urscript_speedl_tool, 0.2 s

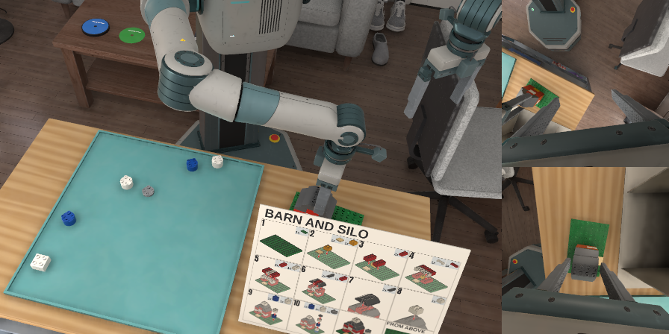R 236 952 658, 0 100 0, -37 0 -93, 72. L 484 776 817, 0 100 0, 92 0 40, 128. Base. Camera 1064, 5 79 61, 100 -6 0

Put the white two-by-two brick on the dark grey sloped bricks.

speedl(in_tool([-0.110, -0.001, -0.135, 0.00, 0.00, 0.00]), a=5) # right
rq_move(111) # right
speedl(in_tool([0.000, 0.000, 0.000, 0.00, 0.00, 0.00]), a=5) # left
rq_move(0) # left
set_base([0.000, 0.000, 0.00])
